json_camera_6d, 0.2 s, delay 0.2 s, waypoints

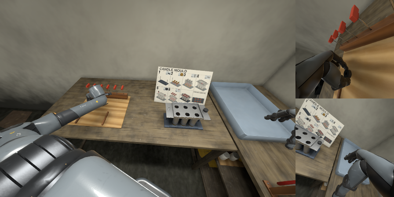R 504 121 376, 1 72 70, 32 -66 68, 96, tips 17 -13 122, 29 106 123, 6 107 125, -18 107 121. L -427 43 778, -30 78 55, 64 59 -49, 11, tips 16 -27 123, 25 -65 125, 6 -44 68, -13 -40 60. Base. Head 27 45. Camera 647, 0 -71 -70
{"right": {"position": [0.504, 0.121, 0.376], "rotation": [-0.948, -0.216, 0.234, 0.318, -0.661, 0.679], "gripper": 0.096, "thumb": [0.017, -0.013, 0.122], "index": [0.029, 0.106, 0.123], "middle": [0.006, 0.107, 0.125], "ring": [-0.018, 0.107, 0.121]}, "left": {"position": [-0.427, 0.043, 0.778], "rotation": [0.711, -0.204, 0.673, 0.638, 0.590, -0.495], "gripper": 0.011, "thumb": [0.016, -0.027, 0.123], "index": [0.025, -0.065, 0.125], "middle": [0.006, -0.044, 0.068], "ring": [-0.013, -0.040, 0.060]}, "base": [0.000, 0.000, 0.000], "head": [0.473, 0.779]}

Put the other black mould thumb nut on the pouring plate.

{"right": {"position": [0.504, 0.121, 0.375], "rotation": [-0.948, -0.217, 0.233, 0.318, -0.662, 0.679], "gripper": 0.096, "thumb": [0.017, -0.013, 0.122], "index": [0.029, 0.106, 0.124], "middle": [0.006, 0.107, 0.125], "ring": [-0.018, 0.107, 0.121]}, "left": {"position": [-0.334, 0.035, 0.747], "rotation": [0.710, -0.201, 0.675, 0.638, 0.589, -0.496], "gripper": 0.000, "thumb": [0.019, -0.040, 0.120], "index": [0.024, -0.051, 0.120], "middle": [0.006, -0.044, 0.065], "ring": [-0.013, -0.041, 0.057]}, "base": [0.000, 0.000, -0.001], "head": [0.472, 0.779]}
